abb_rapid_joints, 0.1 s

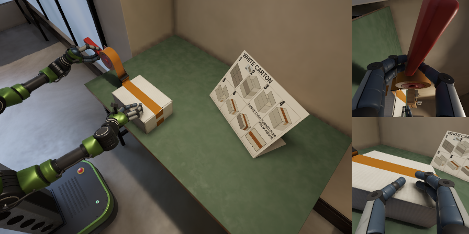R joints 1 -11 102 66 -57 9, 582 -114 120, 96 21 -19, 26 -92 30, 20, tips 0 -19 146, 12 18 147, -12 18 146. L joints 23 -8 91 138 -61 42, 594 279 194, 96 -26 -6, 1 -20 98, 16, tips 0 19 146, 12 -13 144, -12 -16 146. Torso joints 629. Base. Camera 358 -689 855, 36 46 -81, 78 -62 0
T_ROB_R: MoveAbsJ [1.1,-11.4,102.3,65.6,-56.8,8.5], vmax, fine, tool0;
T_ROB_R: g_MoveTo 19.7;
T_ROB_R: Set_thumb [0.0,-18.8,145.8];
T_ROB_R: Set_index [11.5,17.9,146.6];
T_ROB_R: Set_middle [-11.5,18.0,146.3];
T_ROB_L: MoveAbsJ [23.3,-7.5,90.9,137.6,-61.2,42.4], vmax, fine, tool0;
T_ROB_L: g_MoveTo 16.2;
T_ROB_L: Set_thumb [0.0,18.5,145.7];
T_ROB_L: Set_index [11.5,-13.4,143.7];
T_ROB_L: Set_middle [-11.5,-16.1,145.9];
Set_torso [628.9];
Set_base [0.0,0.0,0.0];

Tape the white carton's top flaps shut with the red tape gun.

T_ROB_R: MoveAbsJ [1.3,-11.4,101.5,65.3,-56.7,7.4], vmax, fine, tool0;
T_ROB_R: g_MoveTo 21.2;
T_ROB_R: Set_thumb [0.0,-20.6,145.7];
T_ROB_R: Set_index [11.5,18.4,146.6];
T_ROB_R: Set_middle [-11.5,18.4,146.8];
T_ROB_L: MoveAbsJ [23.0,-7.6,91.0,138.2,-60.9,42.3], vmax, fine, tool0;
T_ROB_L: g_MoveTo 1.1;
T_ROB_L: Set_thumb [0.0,-2.4,136.4];
T_ROB_L: Set_index [11.5,3.7,135.8];
T_ROB_L: Set_middle [-11.5,-1.1,140.1];
Set_base [0.1,0.0,0.0];
